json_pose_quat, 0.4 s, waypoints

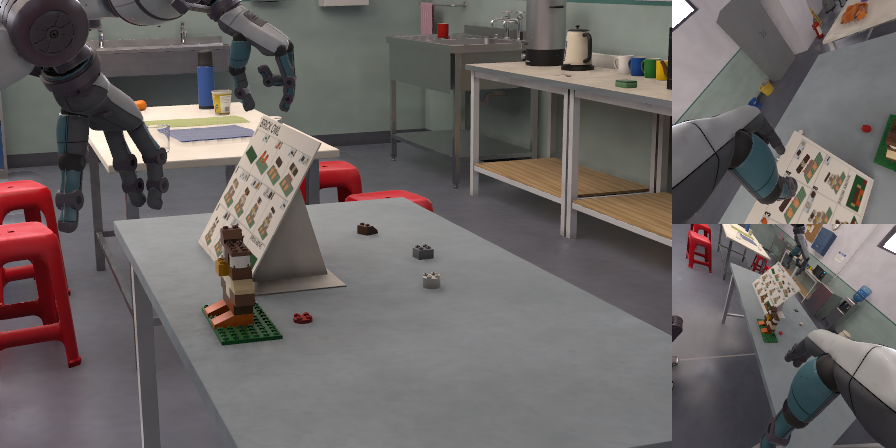R 385 -540 295, 1 0 -100, 66 75 1, 119, tips 21 -14 152, 30 130 154, 6 130 155. L 716 95 334, 7 12 -99, -86 51 0, 27, tips 21 -25 153, 22 -91 154, 9 -54 92. Base. Camera 297 -1833 554, 26 94 -22, 96 -27 -2
{"right": {"position": [0.385, -0.540, 0.295], "rotation": [0.003, 0.355, 0.935, 0.001], "gripper": 0.119, "thumb": [0.021, -0.014, 0.152], "index": [0.030, 0.130, 0.154], "middle": [0.006, 0.130, 0.155]}, "left": {"position": [0.716, 0.095, 0.334], "rotation": [0.060, -0.493, 0.867, 0.036], "gripper": 0.027, "thumb": [0.021, -0.025, 0.153], "index": [0.022, -0.091, 0.154], "middle": [0.009, -0.054, 0.092]}, "base": [0.000, 0.000, 0.000]}

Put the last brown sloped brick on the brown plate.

{"right": {"position": [0.386, -0.539, 0.295]}, "left": {"position": [0.717, 0.095, 0.333], "gripper": 0.026, "index": [0.022, -0.090, 0.154], "middle": [0.008, -0.054, 0.092]}, "base": [0.045, 0.031, 0.002]}
